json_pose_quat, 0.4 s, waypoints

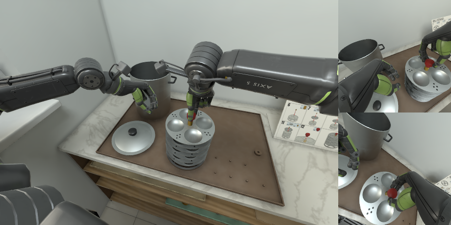R 454 106 1104, -18 -1 -98, 98 8 -18, 25, tips 16 27 124, 25 67 125, 6 67 125, -10 40 58, -21 40 52. L 432 252 1098, -1 -49 -87, -100 1 0, 12, tips 15 -33 125, 24 -60 125, 6 -60 125, -10 -40 66, -22 -39 59. Base. Camera 99 37 1440, 67 29 -68, 40 -92 0
{"right": {"position": [0.454, 0.106, 1.104], "rotation": [0.062, -0.674, -0.733, 0.065], "gripper": 0.025, "thumb": [0.016, 0.027, 0.124], "index": [0.025, 0.067, 0.125], "middle": [0.006, 0.067, 0.125], "ring": [-0.010, 0.040, 0.058], "little": [-0.021, 0.040, 0.052]}, "left": {"position": [0.432, 0.252, 1.098], "rotation": [0.183, 0.682, -0.685, 0.179], "gripper": 0.012, "thumb": [0.015, -0.033, 0.125], "index": [0.024, -0.060, 0.125], "middle": [0.006, -0.060, 0.125], "ring": [-0.010, -0.040, 0.066], "little": [-0.022, -0.039, 0.059]}, "base": [0.000, 0.000, 0.000]}

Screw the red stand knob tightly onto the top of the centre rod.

{"right": {"position": [0.454, 0.102, 1.104], "rotation": [0.081, -0.926, -0.368, 0.034], "gripper": 0.010, "thumb": [0.016, 0.045, 0.119], "index": [0.023, 0.058, 0.123], "middle": [0.006, 0.059, 0.123], "ring": [-0.010, 0.042, 0.056], "little": [-0.021, 0.042, 0.051]}, "left": {"position": [0.433, 0.252, 1.098], "gripper": 0.013, "ring": [-0.010, -0.040, 0.065], "little": [-0.021, -0.039, 0.059]}}
